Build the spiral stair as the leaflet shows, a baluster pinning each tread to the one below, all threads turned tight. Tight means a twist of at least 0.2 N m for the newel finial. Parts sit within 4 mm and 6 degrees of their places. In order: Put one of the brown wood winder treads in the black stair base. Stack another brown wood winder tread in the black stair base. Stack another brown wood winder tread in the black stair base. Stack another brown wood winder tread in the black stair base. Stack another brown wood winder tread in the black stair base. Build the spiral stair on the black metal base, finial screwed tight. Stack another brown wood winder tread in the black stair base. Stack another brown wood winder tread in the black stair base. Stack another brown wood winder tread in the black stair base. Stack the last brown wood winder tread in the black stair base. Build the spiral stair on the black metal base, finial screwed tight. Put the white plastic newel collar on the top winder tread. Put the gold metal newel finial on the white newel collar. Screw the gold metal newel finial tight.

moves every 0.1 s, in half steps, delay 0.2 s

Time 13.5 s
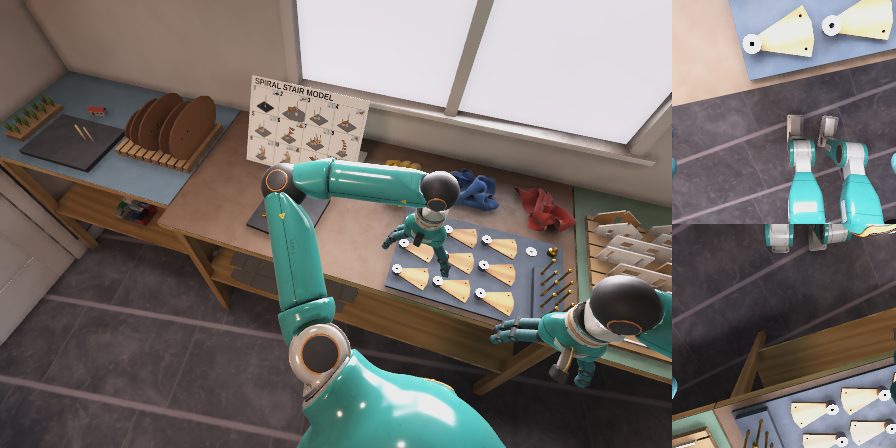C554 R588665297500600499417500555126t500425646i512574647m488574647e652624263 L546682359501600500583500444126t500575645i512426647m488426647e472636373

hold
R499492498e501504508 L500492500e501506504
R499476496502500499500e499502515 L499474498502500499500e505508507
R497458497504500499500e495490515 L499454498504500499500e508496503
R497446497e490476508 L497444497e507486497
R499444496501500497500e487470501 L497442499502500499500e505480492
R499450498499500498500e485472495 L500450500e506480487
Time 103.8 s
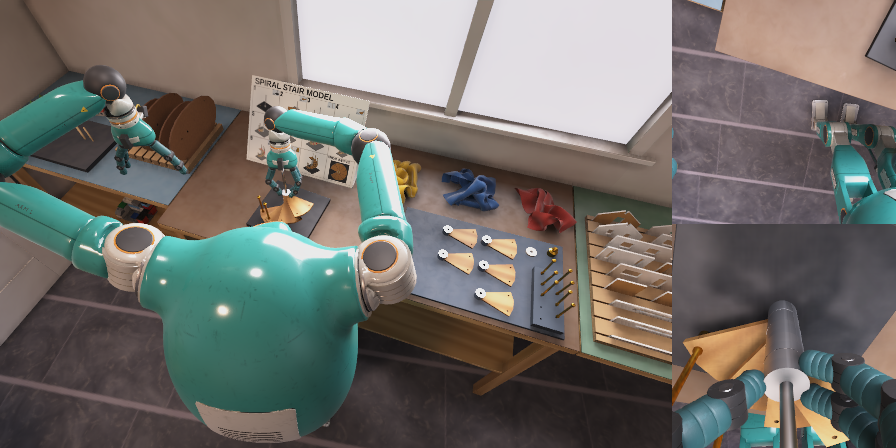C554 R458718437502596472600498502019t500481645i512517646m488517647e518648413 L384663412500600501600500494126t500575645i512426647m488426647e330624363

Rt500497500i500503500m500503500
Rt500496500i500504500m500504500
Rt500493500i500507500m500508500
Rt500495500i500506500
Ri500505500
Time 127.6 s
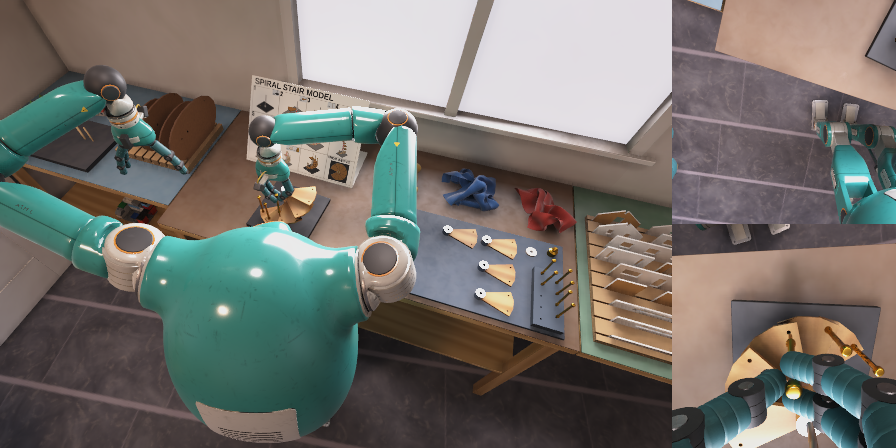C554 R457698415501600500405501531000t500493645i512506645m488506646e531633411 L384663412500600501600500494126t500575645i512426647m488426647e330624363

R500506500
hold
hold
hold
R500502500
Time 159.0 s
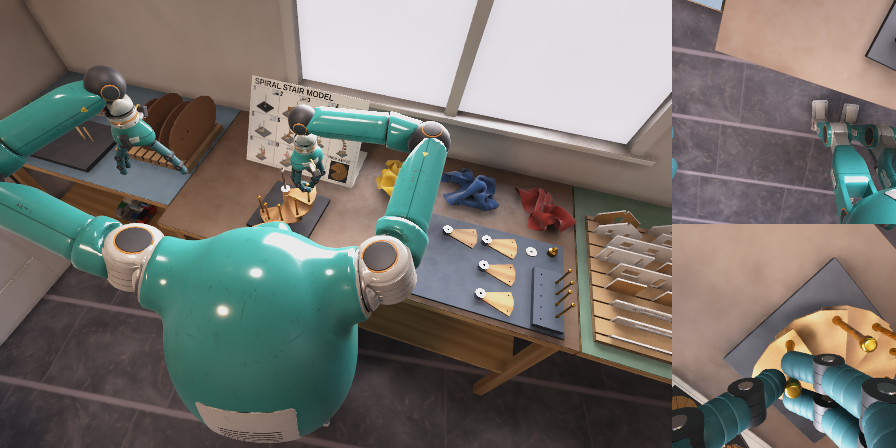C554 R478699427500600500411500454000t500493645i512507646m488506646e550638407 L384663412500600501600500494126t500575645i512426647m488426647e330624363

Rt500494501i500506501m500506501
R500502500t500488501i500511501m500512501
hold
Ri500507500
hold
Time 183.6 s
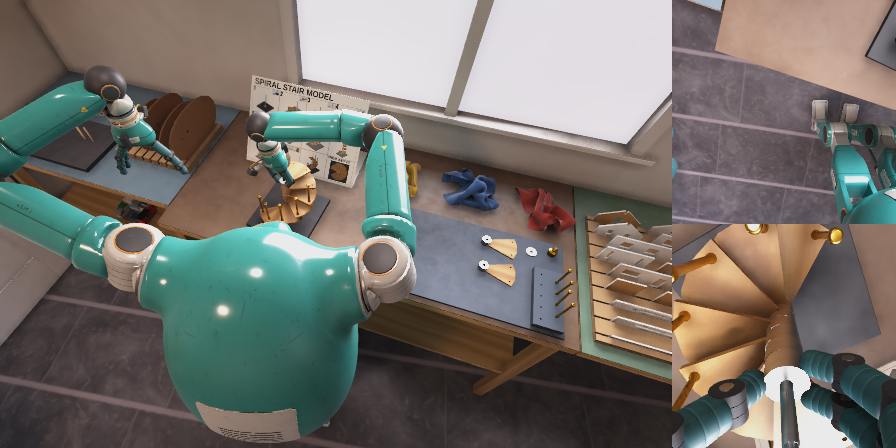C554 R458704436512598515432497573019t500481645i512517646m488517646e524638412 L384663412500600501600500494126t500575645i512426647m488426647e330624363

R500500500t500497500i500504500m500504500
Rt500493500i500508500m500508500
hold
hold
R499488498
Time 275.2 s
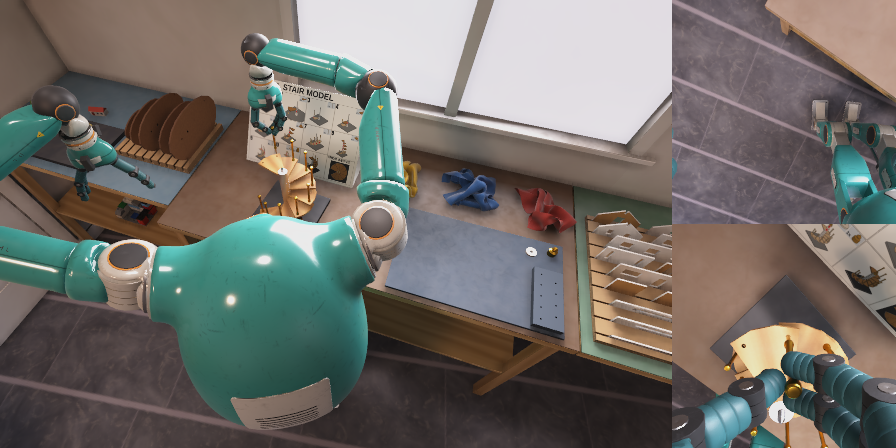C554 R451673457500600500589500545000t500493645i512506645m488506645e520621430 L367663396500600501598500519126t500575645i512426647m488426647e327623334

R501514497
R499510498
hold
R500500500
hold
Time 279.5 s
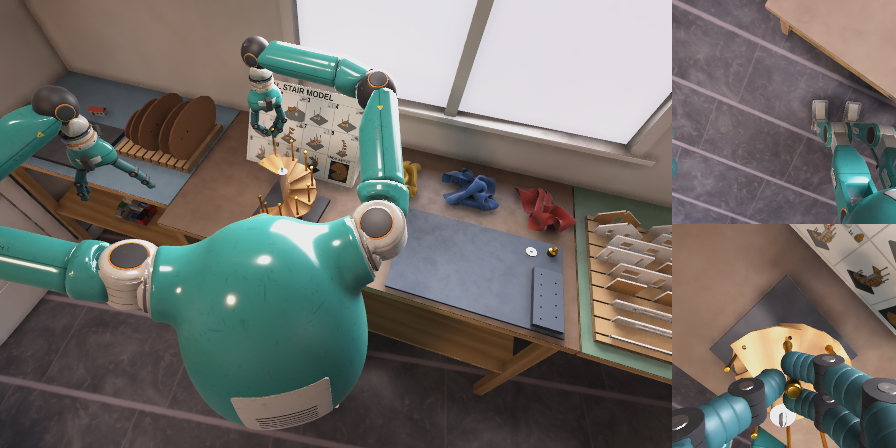C554 R450674457500600500590500545000t500493645i512506645m488506645e520621430 L367663396500600501598500519126t500575645i512426647m488426647e327624334

hold
hold
hold
hold
hold
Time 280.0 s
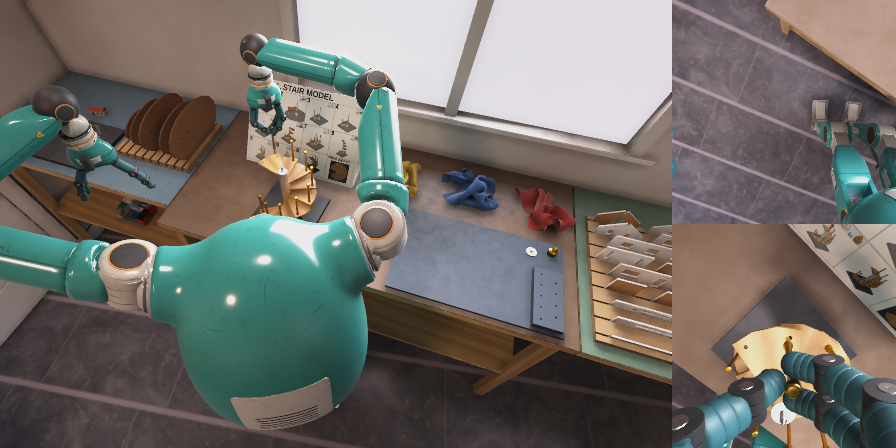C554 R450673457500600500589500545000t500493645i512506645m488506645e520621430 L367663396500600501598500519126t500575645i512426647m488426647e327624334

hold
R503500501
R504502500
hold
R502502499
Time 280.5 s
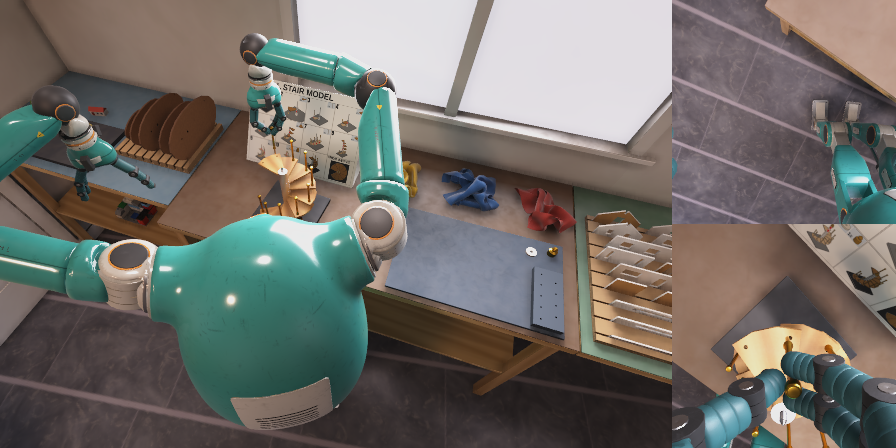C554 R450673457500600500589500545000t500493645i512506645m488506645e520621430 L367663396500600501598500519126t500575645i512426647m488426647e327624334

R502500499
hold
hold
hold
hold
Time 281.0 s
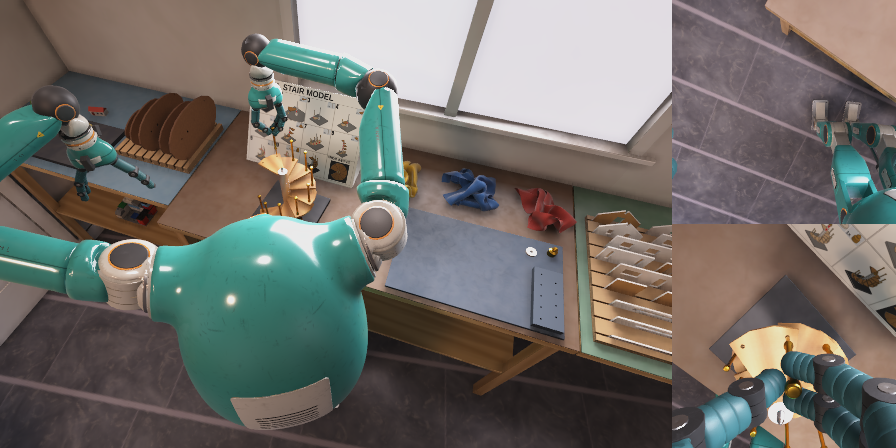C554 R451673457500600500589500545000t500493645i512506645m488506645e520621430 L367663396500600501598500519126t500575645i512426647m488426647e327624334

R502504499
R502508499
R502514499
R500514500
R500510500
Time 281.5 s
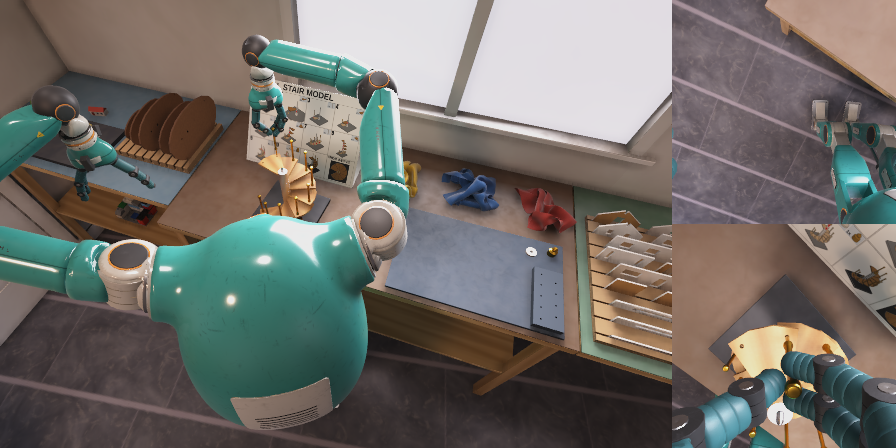C554 R451674457500600500589500545000t500493645i512506645m488506645e521621430 L367663396500600501598500519126t500575645i512426647m488426647e327624334

hold
hold
hold
R507506502
R511512502
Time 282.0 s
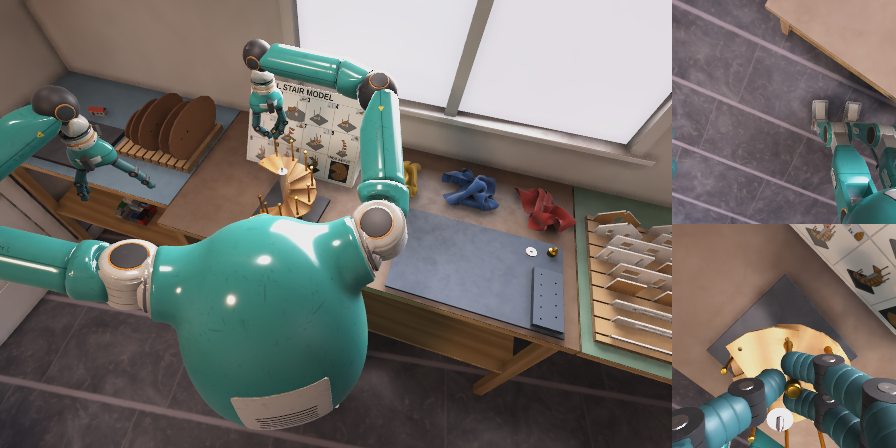C554 R451676456500600500589500545000t500493645i512506645m488506645e521622430 L367663396500600501598500519126t500575645i512426647m488426647e327624334

R510512503
R505508502
R500508500
R500512500
R500512500
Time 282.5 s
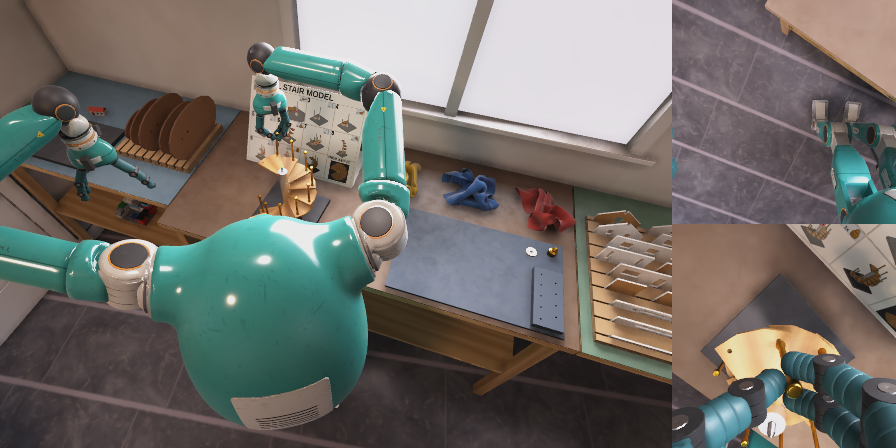C554 R453678457500600500589500545000t500493645i512506645m488506645e523624431 L367663396500600501598500519126t500575645i512426647m488426647e327624335

R500508500
R495506498
R488506496
R487504494
R490500495
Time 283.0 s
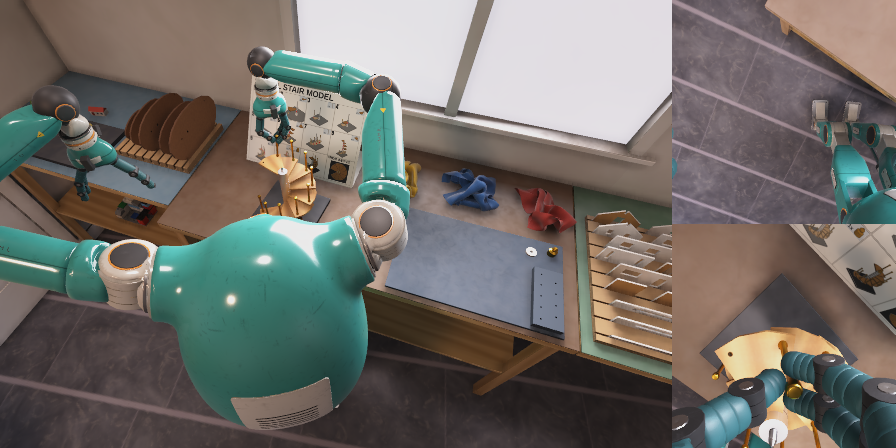C554 R452681457500600500589500545000t500493645i512506645m488506645e523625431 L367663396500600501598500519126t500575645i512426647m488426647e327624334

R492498497
R496500500
hold
hold
hold
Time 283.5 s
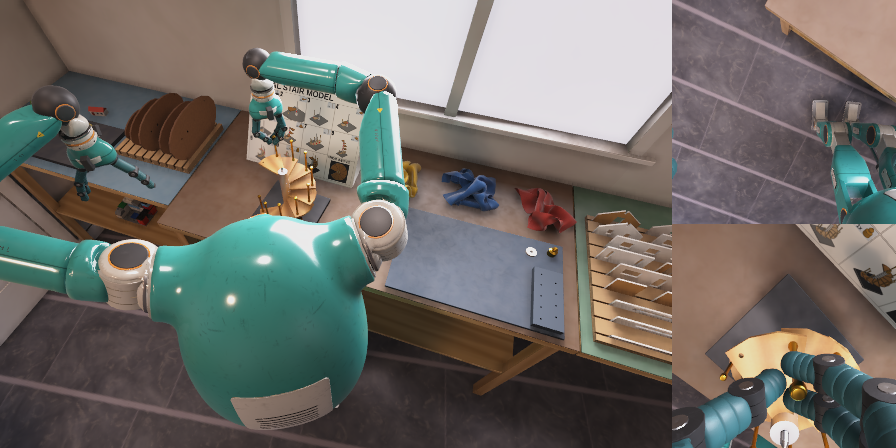C554 R450681456500600500589500545000t500493645i512506645m488506645e521625431 L367663396500600501598500519126t500575645i512426647m488426647e327624334

R497500499
hold
R497498499
hold
hold
hold
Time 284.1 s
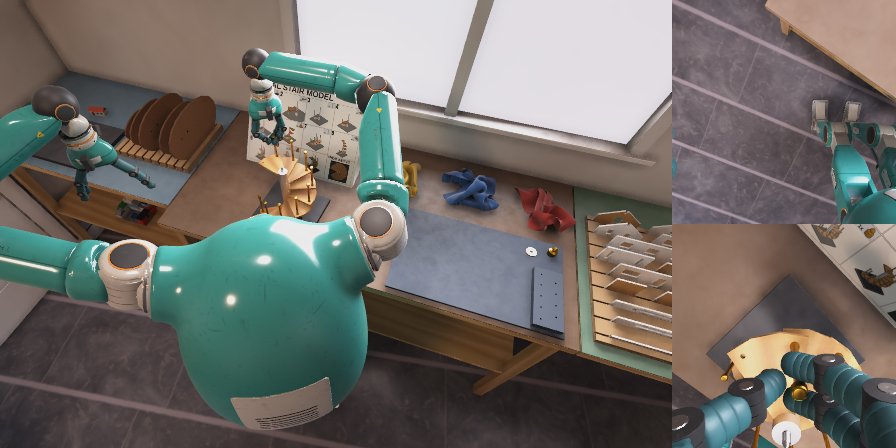C554 R450681456500600500589500545000t500493645i512506645m488506645e520625431 L367663396500600501598500519126t500575645i512426647m488426647e327624335

R498500501
hold
R497502499
hold
hold
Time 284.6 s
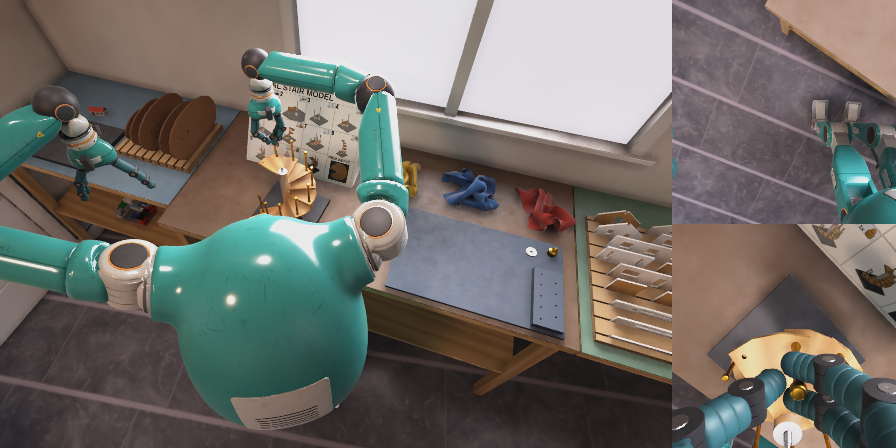C554 R449681456500600500589500545000t500493645i512506645m488506645e520625431 L367663396500600501598500519126t500575645i512426647m488426647e327624334

hold
R505500502t500489501i500510501m500510501
R510502503t500488501i500512501m500512501
Ri500510501m500510501
Rt500496500
hold
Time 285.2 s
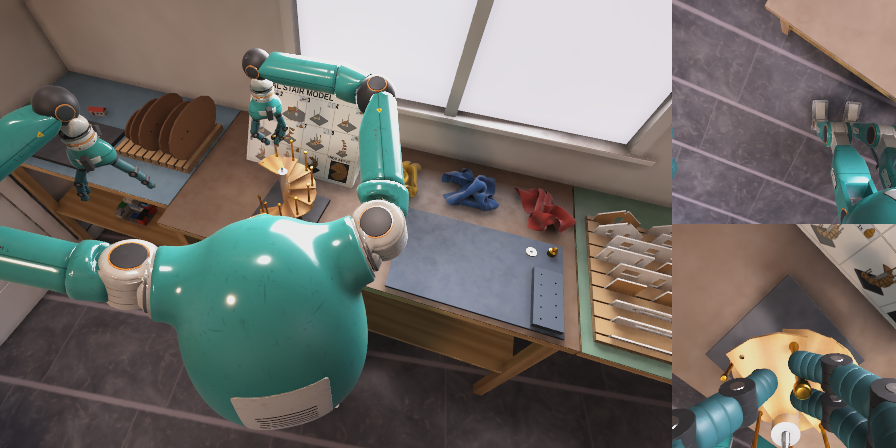C554 R450681456500600500589500545012t500485646i512513646m488513646e521625431 L367663396500600501598500519126t500575645i512426647m488426647e327624334

hold
R500480500e500484494
R500460500
R500446500
R499450498
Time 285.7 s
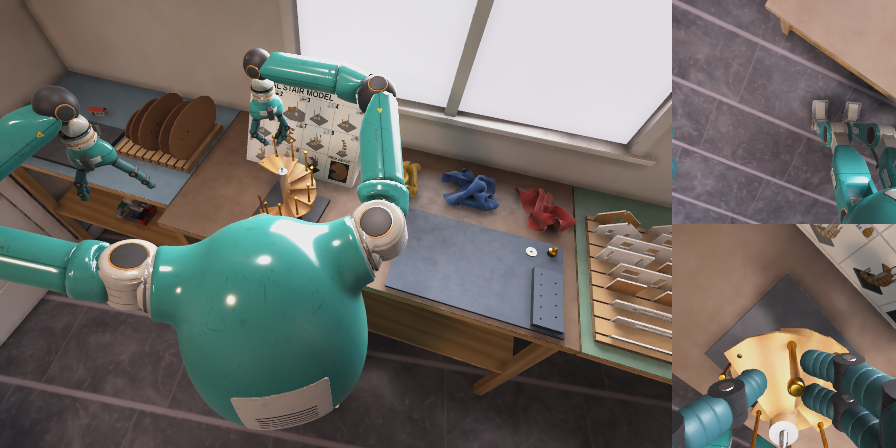C554 R450680456500600500589500545020t500481646i512518647m488518647e521624431 L367663396500600501598500519126t500575645i512426647m488426647e327624334

R500466500
R500488500
hold
hold
Rt500497501i500503501m500503501
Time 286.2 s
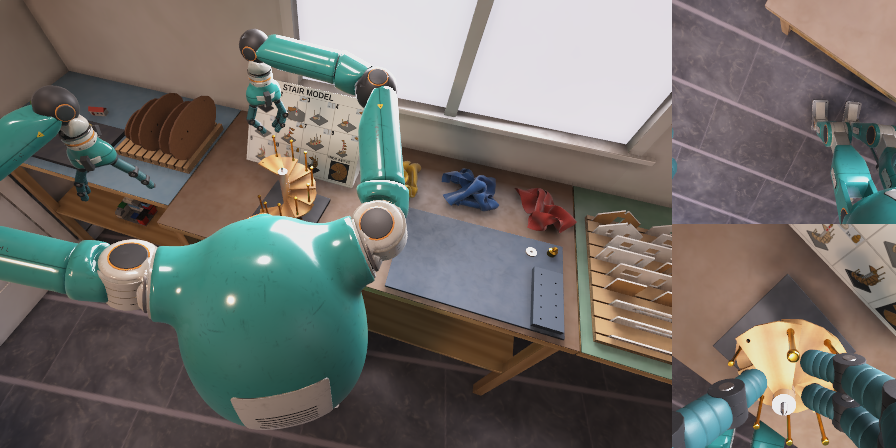C554 R450670456500600500589500545020t500481646i512518647m488518647e520619429 L367663396500600501598500519126t500575645i512426647m488426647e327624334

Rt500484504i500516504m500516504
Rt500464505i500531504m500531504
Rt500455500i500546500m500546500
Rt500463496i500537497m500537497
Ri500526495m500526495
Rt500488496
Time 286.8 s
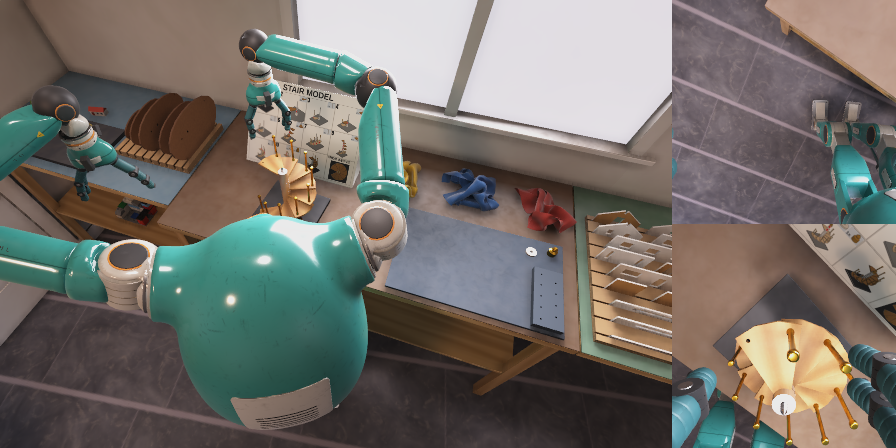C554 R450670456500600500589500545098t500441650i512556651m488556651e520619429 L367663396500600501598500519126t500575645i512426647m488426647e327623334

Rt500493498
hold
Rt500499500
R516496496500498500500t500510500i500492500m500492500
R542486492t500513500i500488500m500488500
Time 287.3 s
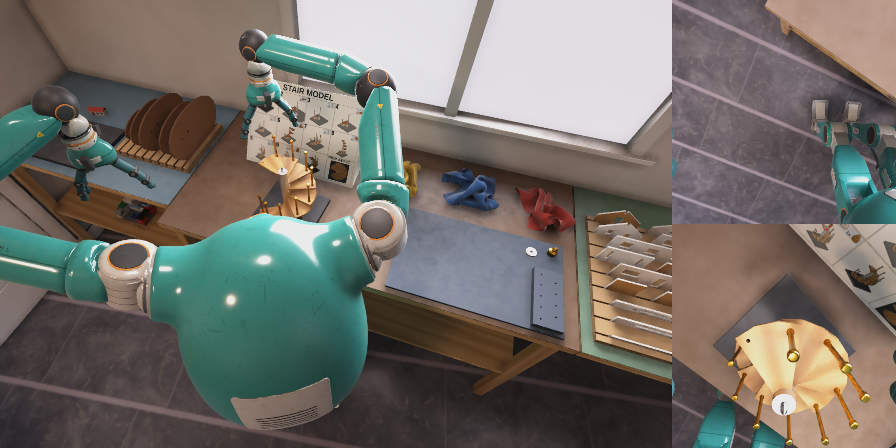C554 R450670456500600500589500545126t500423645i512573647m488573647e520619429 L367663396500600501598500519126t500575645i512426647m488426647e327623334

R576488485503496501500t500511500i500489500m500489500
R603504479501494502500t500509499i500490499m500489499
R622522476500494500500t500507500i500489500m500489500e621504474
R624534475499494498500t500506500i500489500m500489500
R622540476499494498500t500506500i500488500m500488499
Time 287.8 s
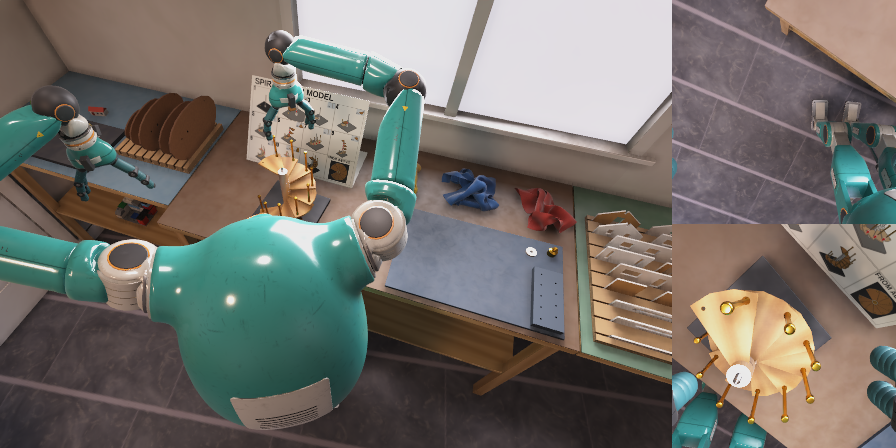C554 R468669452499600501588500548101t500439646i512558647m488557647e536619427 L367663396500600501598500519126t500575645i512426647m488426647e327623334

R622540476500494500500t500507500i500489496m500488496
R624542475500494500500t500508500i500489491m500488490
R625542473499494498500t500509500i500487485m500487486
R623542474499494498500t500509497i500489488m500490489
R622542476499492498500t500509492i500496493m500497493
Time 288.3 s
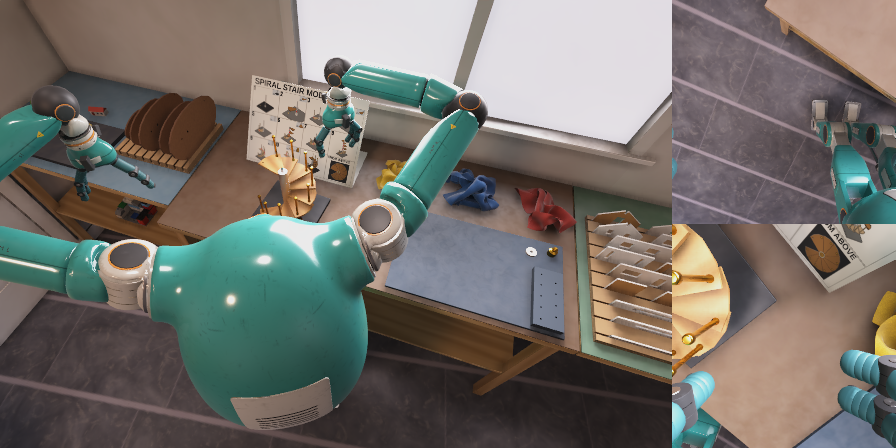C554 R498679446499600501585500552075t500449646i512541643m488540642e567624414 L367663396500600501598500519126t500575645i512426647m488426647e327624334

R624542475497492499500t500509489i500498497m500498497
R622542476499494498500t500512487i500499499m500499499
R624544475500494500500t500508497i500496499m500497499
R621542474500494500500t500498502i500499500m500499500
R623540474499494498500t500499499
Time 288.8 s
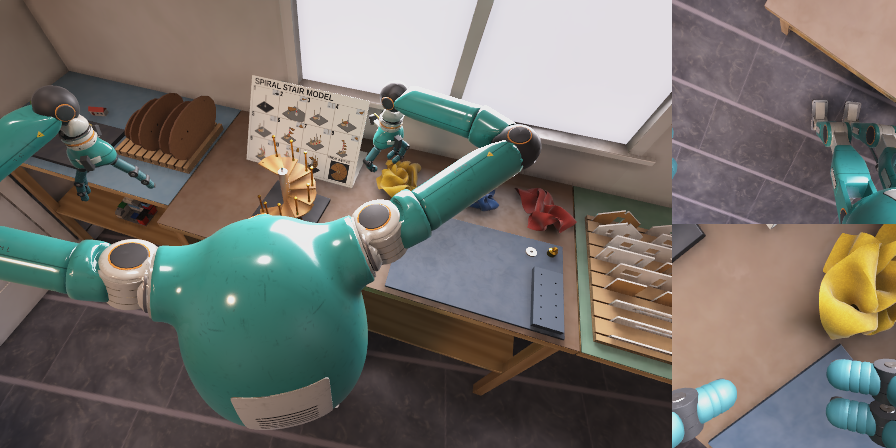C554 R535692439500600501581500558046t500467633i512530630m488530630e588626390 L367663396500600501598500519126t500575645i512426647m488426647e327624334

R624542475499494498500t500502495
R624542475500494500500t500502497i500499500m500499500
R624542475502494499500t500504499i500496499m500496499e508492439
R623542474501494497500t500499500i500499500m500499500e506496450
R621540474499492498500t500503497i500498499m500498499
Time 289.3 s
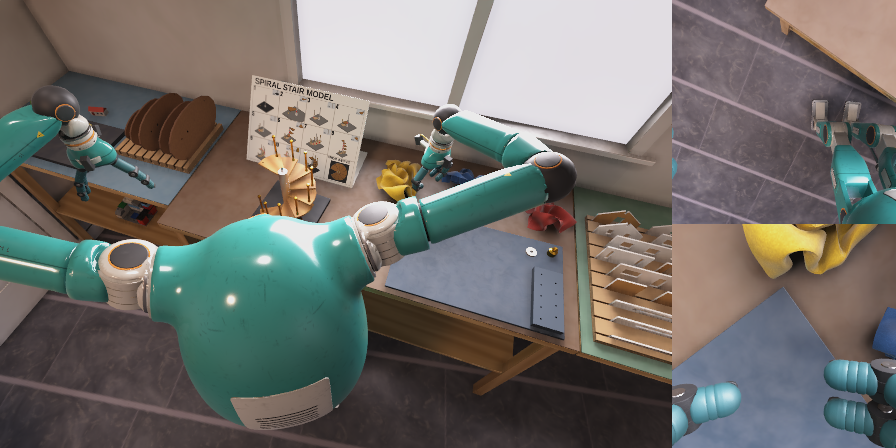C554 R569703432499600500578501563044t500468631i512529630m488529630e595623367 L367663396500600501598500519126t500575645i512426647m488426647e327624334

R623542474499492498500t500500499i500503501m500503501
R620542477502494499500
R622542476502494499500t500499500
R621542474500492500500i500501500m500501500
R613538475
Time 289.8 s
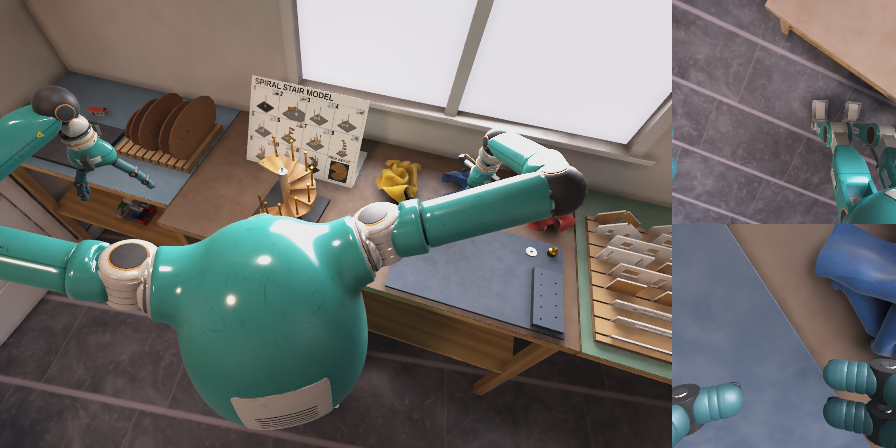C554 R602715425499600501574500567042t500470630i512529631m488529631e596622358 L367663396500600501598500519126t500575645i512426647m488426647e327624334

R600534480501494497500
R570524486
R532510494
hold
hold
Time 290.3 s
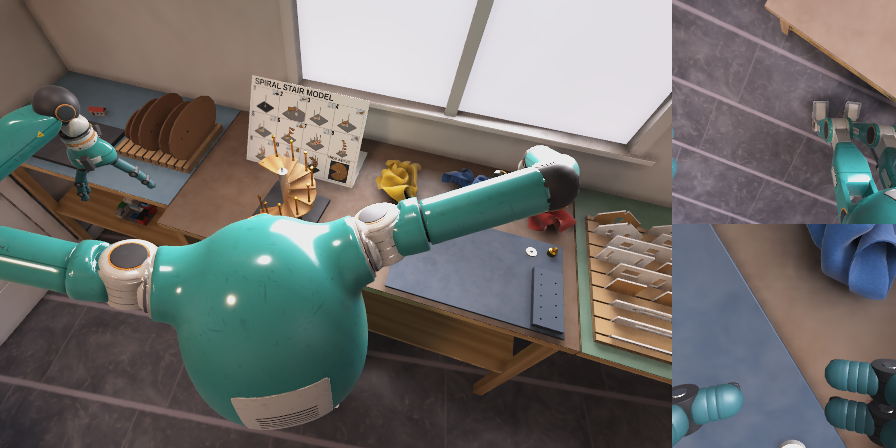C554 R627723420500600501571500571043t500469629i512529631m488530631e597624364 L367663396500600501598500519126t500575645i512426647m488426647e327624334

hold
hold
B497498500
B489492500
B477483500
B467476500
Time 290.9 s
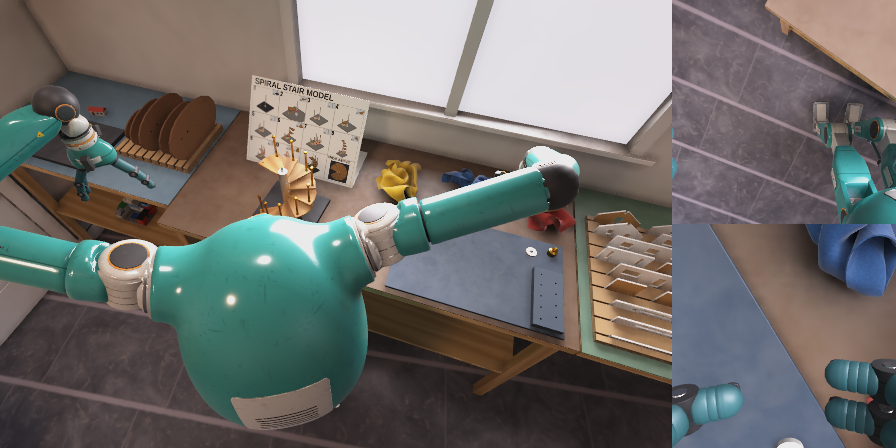C554 R627723420500600501571500571043t500469629i512529631m488530630e597625363 L367663396500600501598500519126t500575645i512426647m488426647e327624334

B462472500
B461471500
B465474500
B473480500
B484488500
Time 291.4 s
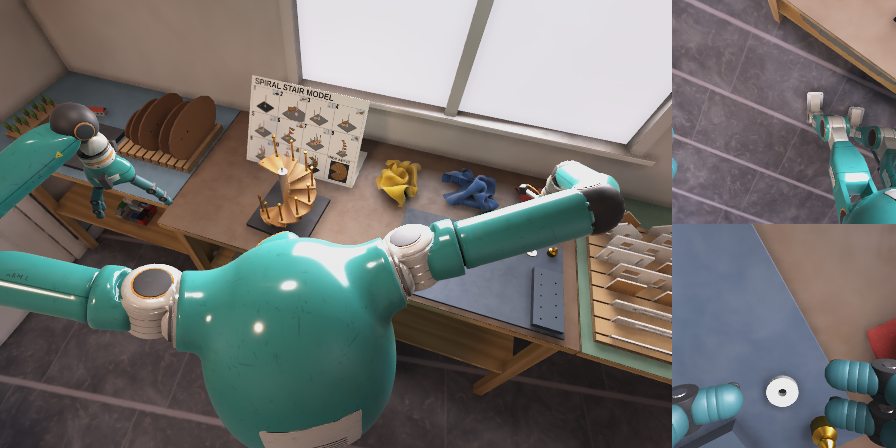C554 R643723405500600501571499571043t500469629i512529631m488530630e613625349 L383663381500600501598500519126t500575645i512426647m488426647e343624320

hold
hold
hold
hold
hold
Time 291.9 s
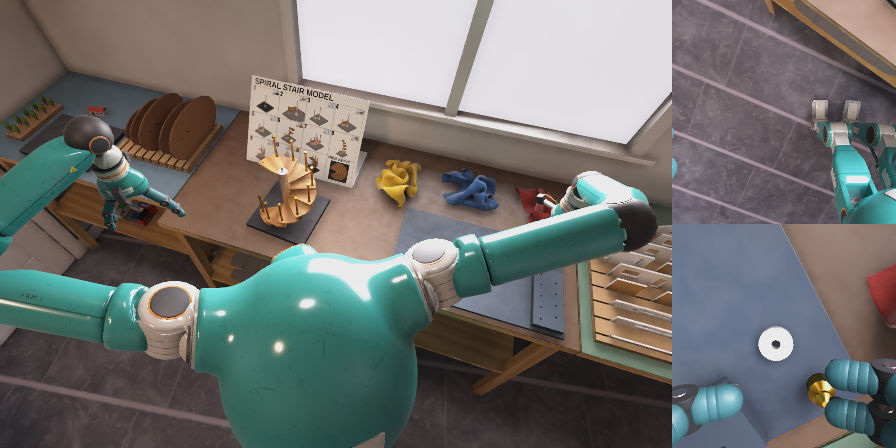C554 R650723399500600501571500571043t500469629i512529631m488530630e620625343 L390663375500600501598500519126t500575645i512426647m488426647e350624314

hold
hold
hold
hold
hold
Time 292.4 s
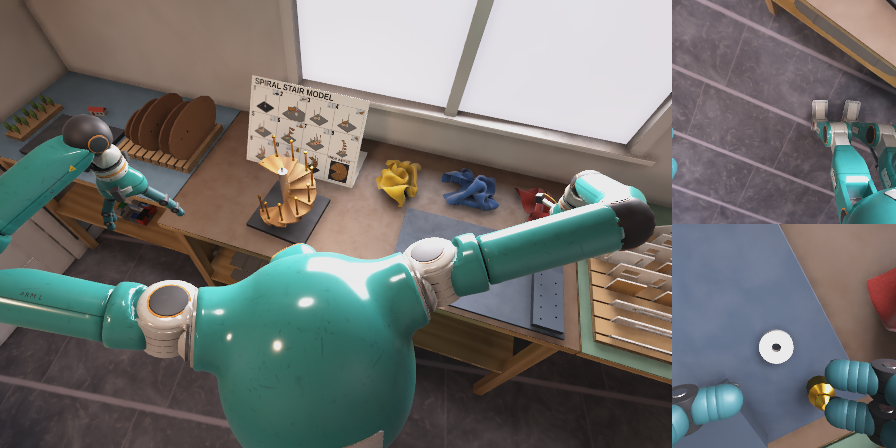C554 R650723399500600501571499571043t500469629i512529631m488530630e620625343 L390663375500600501598500519126t500575645i512426647m488426647e350624314

R499522496
R498544494500498500500
R495564493
R496572495500498500500
R499564496
